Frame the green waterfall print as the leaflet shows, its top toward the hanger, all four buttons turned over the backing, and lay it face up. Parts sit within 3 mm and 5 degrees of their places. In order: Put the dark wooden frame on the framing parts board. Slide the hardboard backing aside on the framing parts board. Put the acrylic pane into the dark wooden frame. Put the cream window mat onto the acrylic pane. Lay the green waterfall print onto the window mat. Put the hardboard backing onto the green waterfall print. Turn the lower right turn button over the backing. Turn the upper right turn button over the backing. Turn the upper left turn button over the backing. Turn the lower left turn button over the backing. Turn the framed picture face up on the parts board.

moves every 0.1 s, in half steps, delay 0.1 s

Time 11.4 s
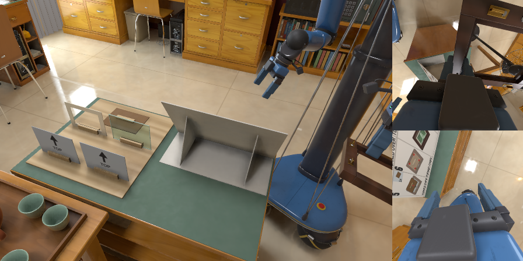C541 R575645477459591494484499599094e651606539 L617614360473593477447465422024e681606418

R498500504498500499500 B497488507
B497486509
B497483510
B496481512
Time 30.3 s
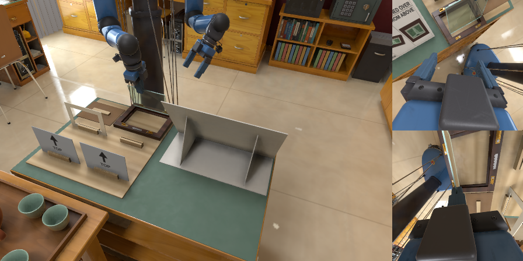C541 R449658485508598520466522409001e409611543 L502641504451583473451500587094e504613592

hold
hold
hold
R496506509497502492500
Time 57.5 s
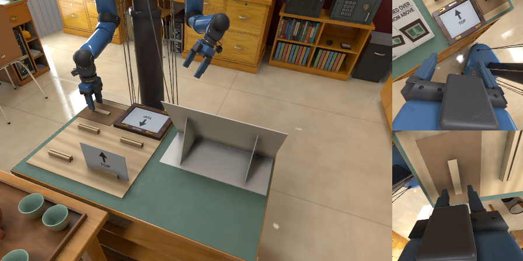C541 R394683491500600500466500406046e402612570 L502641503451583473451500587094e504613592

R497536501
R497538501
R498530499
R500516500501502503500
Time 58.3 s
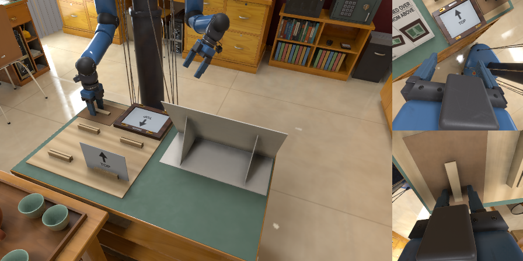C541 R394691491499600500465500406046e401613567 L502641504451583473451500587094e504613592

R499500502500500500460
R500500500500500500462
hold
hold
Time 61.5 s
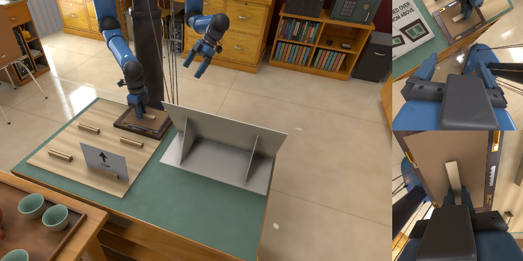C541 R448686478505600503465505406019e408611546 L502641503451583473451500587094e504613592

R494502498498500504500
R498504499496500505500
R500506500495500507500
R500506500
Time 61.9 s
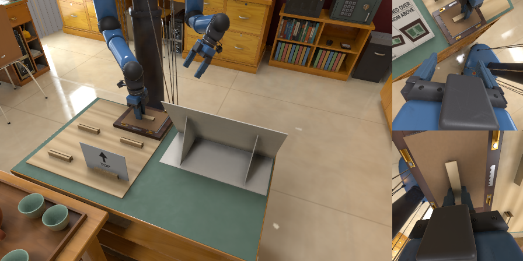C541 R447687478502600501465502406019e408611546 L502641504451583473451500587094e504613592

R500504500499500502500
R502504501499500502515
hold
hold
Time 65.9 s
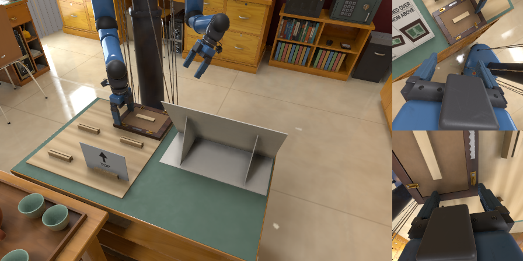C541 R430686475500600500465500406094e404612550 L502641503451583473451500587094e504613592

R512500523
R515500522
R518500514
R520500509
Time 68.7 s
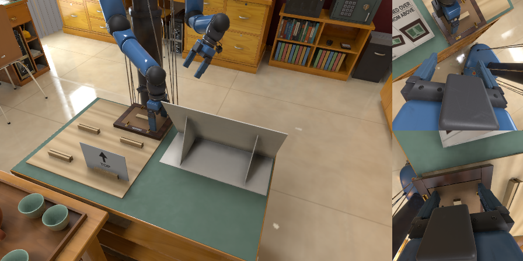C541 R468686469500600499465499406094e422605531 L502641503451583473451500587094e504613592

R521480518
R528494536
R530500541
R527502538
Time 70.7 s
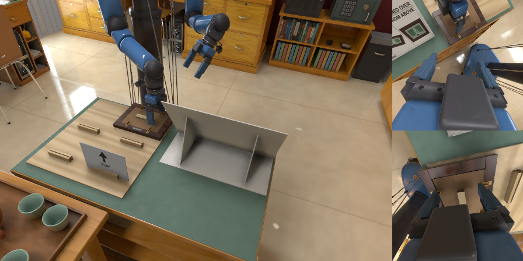C541 R463682474500600499465499406090e415609539 L502641503451583473451500587094e504613592

R451498514499500502463
R471500507
R488500503
R496500500
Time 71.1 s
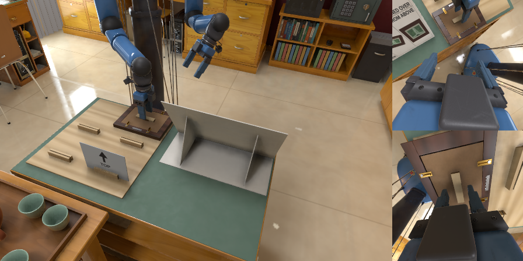C541 R453682476500600499465499406046e411611544 L502641504451583473451500587094e504613592

hold
hold
hold
hold
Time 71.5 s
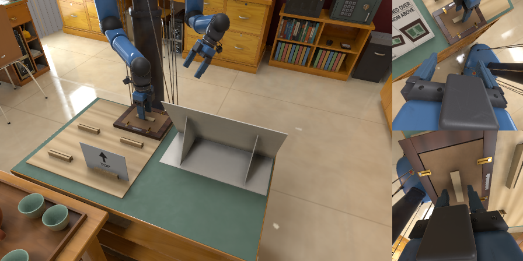C541 R453682476500600499465499406046e411611544 L502641503451583473451500587094e504613592

R500512500503500499500
R501524498
R501526498
R500522500500500500460
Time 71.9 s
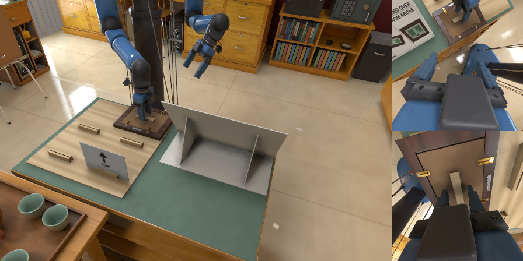C541 R453685476500600500465500406046e412610542 L502641503451583473451500587094e504613592

R500512500500500500460
R499502502500500500460
hold
hold
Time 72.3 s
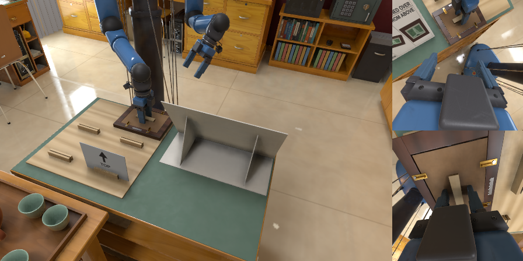C541 R453688476500600500465500406041e412610542 L502641503451583473451500587094e504613592

R500500500500500500466
hold
hold
R500496500
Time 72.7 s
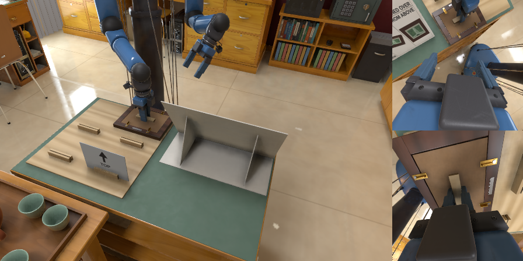C541 R453688476500600500465500406019e412610542 L502641503451583473451500587094e504613592

R500478500
R500458500499502497500
R498442499497508486500
R496434500496514474500
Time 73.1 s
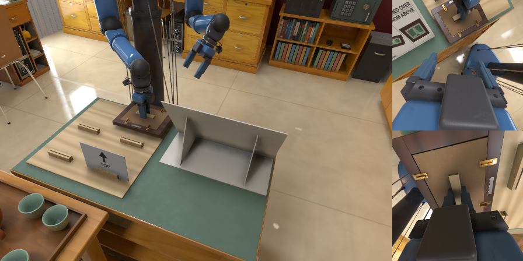C541 R453680476505600499462501407019e409611545 L502641503451583473451500587094e504613592

R494444499494520467500
R492458499494524463500 L497498501500500500462
R492464499498524460500 L486494496501492503500
R493464497498522460500 L471490492501484507500
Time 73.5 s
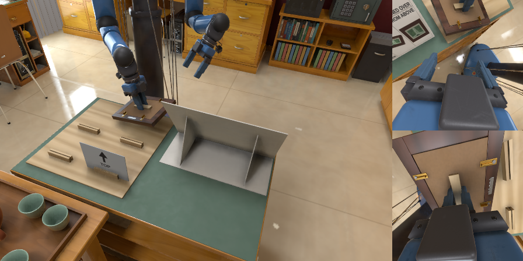C541 R451670476532594493448511415019e403613554 L500641503451583472449499586094e503613592

R493462497498522460500 L452484486503476512500
R491460501500522459500 L438478482504468515500
R491460501503520458500 L432474482504464515500
R489462500505518459500 L428474480504462517500
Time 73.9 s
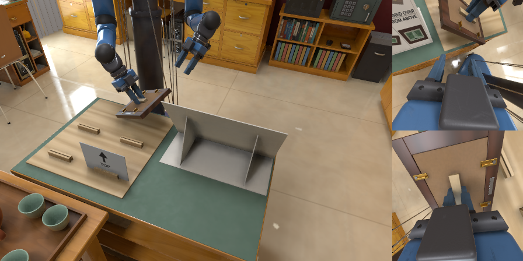C541 R449662475559580485441529424019e400613563 L488637499451579464431490572056e503613596

R489462500505518459500 L428474480503462519500
R490460498507516457500 L428474480503462519500
R489458500510514456500 L429474478504460517500
R489458500510514456500 L431474479506462518500
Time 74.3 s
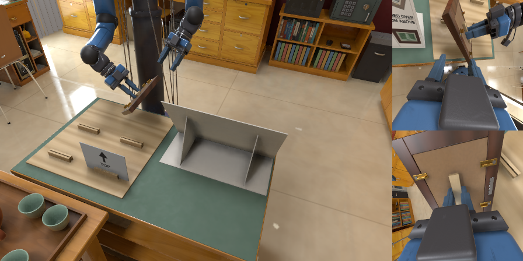C541 R447653475579558480446552434019e401613566 L472631495454574452415478548056e504613599

R488462502508512460500 L436476481504466517500
R490466502507510464500 L444478483503470514500
R493474501507506473500 L462484488502478510500
R496482500505504483500 L476490494501486507500
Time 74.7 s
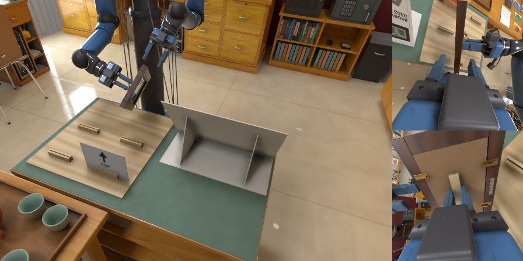C541 R445646475590536477457569442019e402613568 L459627491458571444409468527056e504613596

R498490499501502492500 L490496498
hold
L500500500
hold
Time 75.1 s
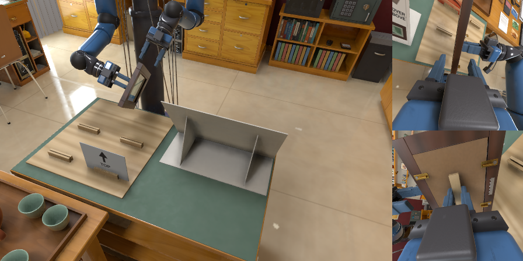C541 R445645475591533476459571443019e402613567 L458626490458571443409467525056e504613596

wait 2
L492516488500498500500
L485532474
L481534472
L483530478500500500460
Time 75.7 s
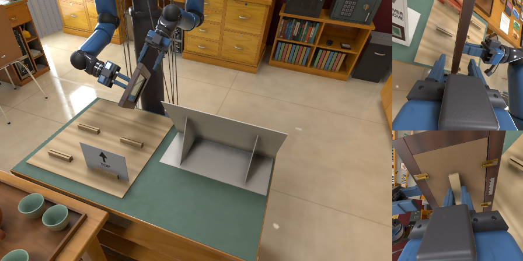C541 R445645475591534476459571443019e402613567 L456631487459571442409467524056e504613593

L490518487499500502460
L499504497499500502460
hold
hold
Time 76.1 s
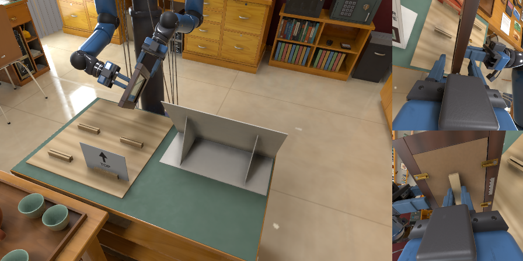C541 R444645475591533476459571443019e402613567 L454634484458570442409466524050e503613592

L499500502501500498460
L500500500501500498472
L500500500500500500500
hold
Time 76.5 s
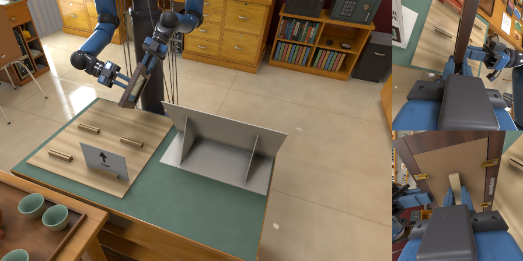C541 R445645475591533476459571443019e402613567 L454634484459571442409467524019e503613592

hold
R499498502499500497521
hold
hold
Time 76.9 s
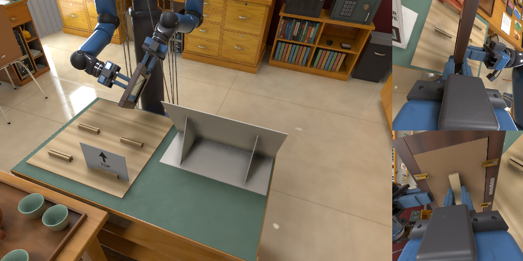C541 R445645475591533476459571442019e402613567 L454634484459571442409467524018e503613592

R500496500
R499498502500500500500
hold
R497498503
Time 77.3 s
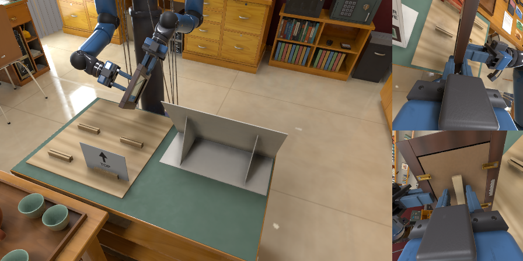C541 R444645475591533476459571442040e402613568 L454635484459571443409467524018e503613591

R482492507 L498496499496502498500
R460486511500500500540 L498498499493506495500
R439478515500500500540 L498500499491512490500
R424472520500500500540 L496502498489516485500
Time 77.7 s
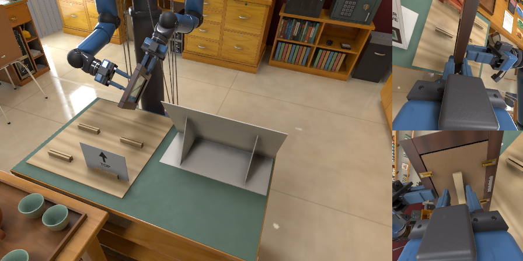C541 R438643477591533476459571442041e403612568 L454635484460571443409471528018e503613591

R419470522500500500540 L495504496485522478500
R419470522500500500531 L495506496481528472500
R427472519 L493508495478530469500
R436476516 L493510495479532467500
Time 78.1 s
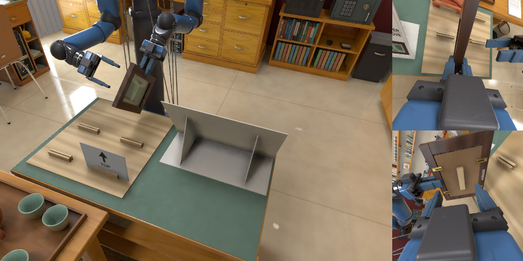C541 R420636482591533475459571443084e404613566 L453637483463572442412493547018e502613590

R454482511 L494510493480534465500
R471488507500498500500 L492512492477534466500
R488494503 L493514495477534466500
L493516497480532465500
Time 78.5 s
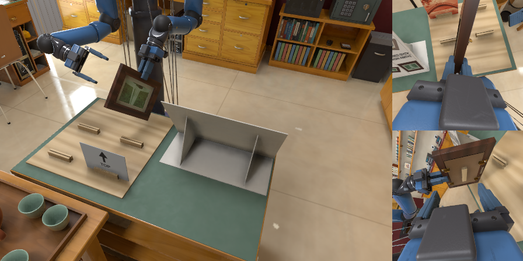C541 R411633484591533476459571442093e403613564 L451640481467572439429524567018e502613589

R501498503 L492516494480532465500
L492518494480534465500
L491522496482534466500
L492524494482534466500
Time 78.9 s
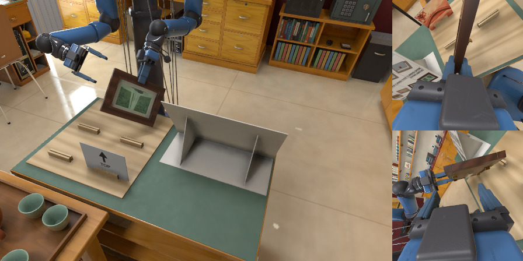C541 R412633484591533476459571442093e403613564 L449645480471572437459550576018e501613588

L490526493482534466500
L490528493483534464500
L489528495484532467500
L491528496486530472500
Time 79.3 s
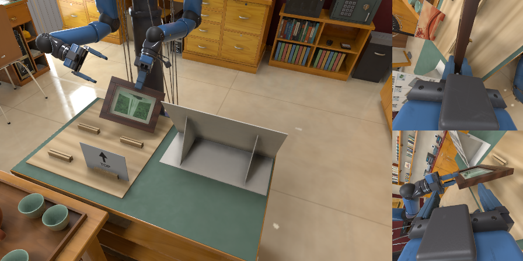C541 R412633484591533476459571442093e403613564 L447652478474572435496566575018e500613587

L493526497489526476500
L494520498491520481500
L496512498492512488500
L498504499494508493500
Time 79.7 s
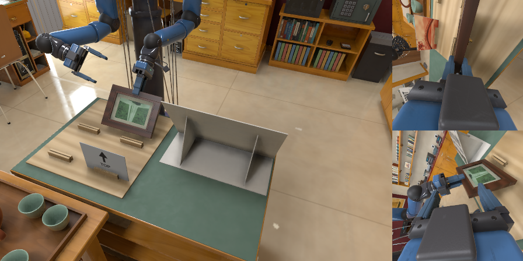C541 R412633484591533476459571442093e403613564 L446658477475572435521570568018e499612585

L498500499
L500498500498500499500
hold
L501496503497500501500
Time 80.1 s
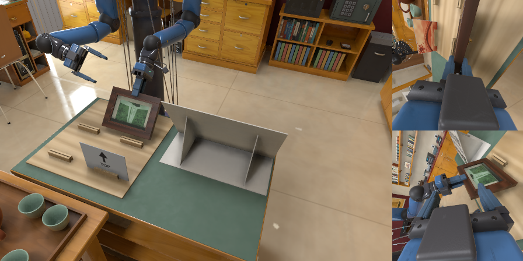C541 R412633484591533476459571442093e403613564 L445659477476572435525570567018e499612585

hold
L500498500
L500506500
L500514500496500500500
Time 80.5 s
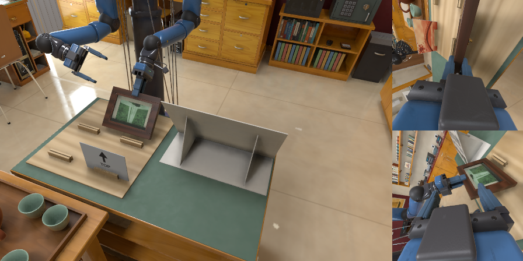C541 R412633484591533476459571442093e403613564 L445659477475571434525570567018e499612585

L502516501
L501514503497500501540
L499506502497500501540
L499500502498500499540
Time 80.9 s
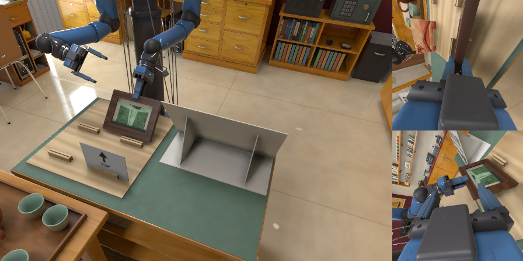C541 R412633484591533476459571442093e403613564 L445663477475570433524571566018e499612585

L499500502500500500540
L500500500500500500529
hold
hold
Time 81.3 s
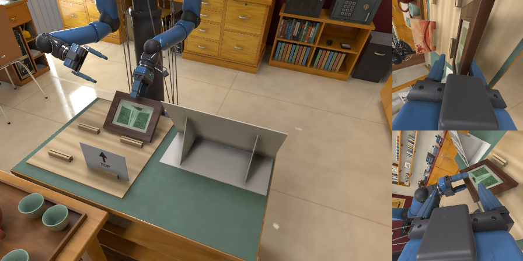C541 R412633484591533476459571442093e403613564 L445663477475570433524571566059e499612585

hold
L502502501
L504514510
L508530521
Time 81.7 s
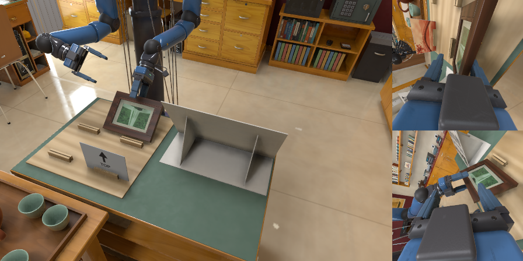C541 R412633484591533476459571442093e403613564 L446663477475570433524571566066e500613586

L509538525
L511538526
L509536524
L508536523
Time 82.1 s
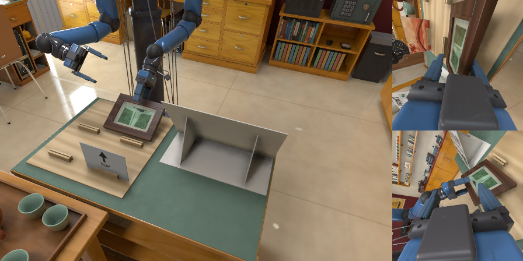C541 R412633484591533476459571442093e403613564 L448672483475570433524571566066e502613590

L505534519
L504530515
L505528513
L505526513
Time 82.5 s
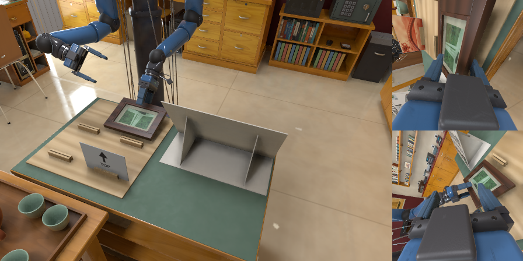C541 R412633484591533476459571442093e403613564 L449679487475570433525571566066e503613591

L504522510
L504518510
L508508521
L512494533
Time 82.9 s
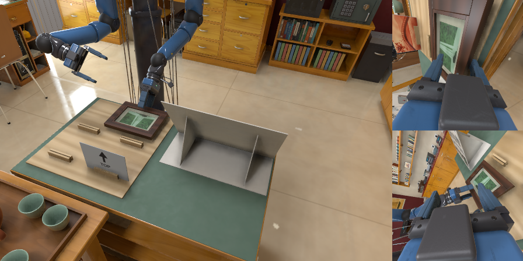C541 R412633484591533476459571442093e403613564 L450684489475570433525571565066e504613593

L514470543
L517446546500500500528
L517436546
L516440544
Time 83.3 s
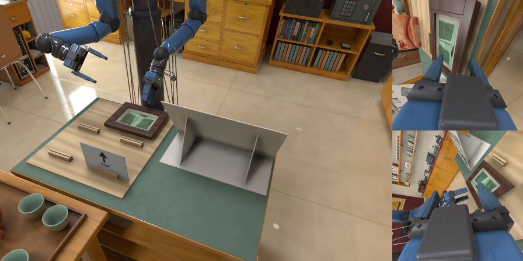C541 R412633484591533476459571442093e403613564 L454676499475570433525571566066e511612604

L512454533
L507472520
L503488508
L502496501
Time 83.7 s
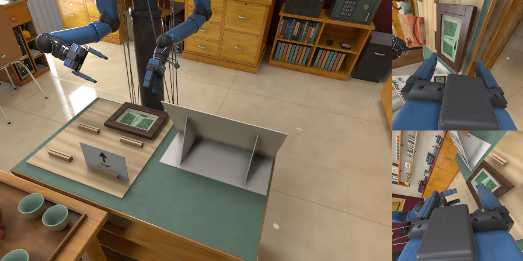C541 R412633484591533476459571442093e403613564 L456667505475570433525571566094e515610609

hold
hold
hold
hold
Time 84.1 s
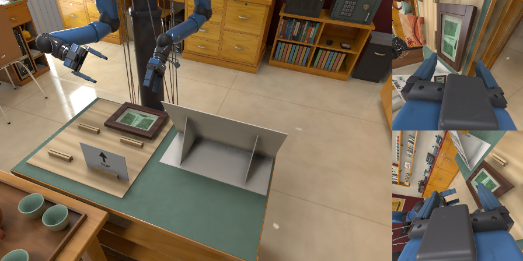C541 R412633484591533476459571442093e403613564 L456667505475570433525571566094e515610609

hold
hold
hold
hold
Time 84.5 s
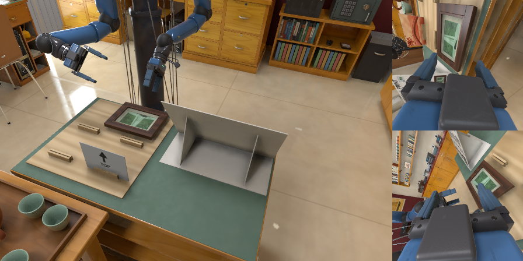C541 R412633484591533476459571442093e403613564 L456667505475570433525571566094e515610609

done
